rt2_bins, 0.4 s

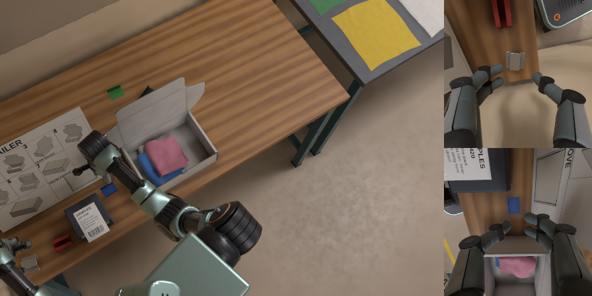R 554 -187 933, 2 7 -100, 97 -23 0, 19, tips 0 -19 145, 12 18 147, -12 17 146. L 537 172 934, -3 -6 -100, -87 49 0, 44, tips 0 31 146, 12 -30 147, -12 -30 146. Base. Camera -16 -2 2476, 21 -32 -93, -75 -66 6

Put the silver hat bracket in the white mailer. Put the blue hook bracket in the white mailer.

0 128 129 128 128 128 128 215 128 128 128 128 128 128 128 128 128 128 129 128 128 128 128 166 128 128 128 128 128 128 128 128 128 128 128 128
